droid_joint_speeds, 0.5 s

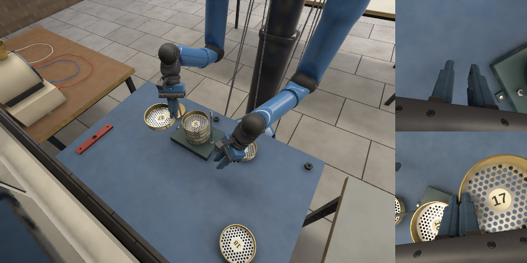R joints 0 0 124 15 -97 153, 497 -159 233, 44 26 -86, 53 -85 1, 5. L joints -12 2 100 13 -74 154, 527 71 116, 40 -30 -86, -61 -80 0, 24. Torso joints 738. Base. Camera 824 241 800, -44 -39 -81, -58 81 -8

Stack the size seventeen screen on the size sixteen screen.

[-0.38, -0.49, 0.27, 0.03, 0.26, -0.07, 1.00, 0.00, 0.00, 0.00, 0.00, 0.00, 0.00, 0.75, 0.000, 0.000, 0.000, 0.000]
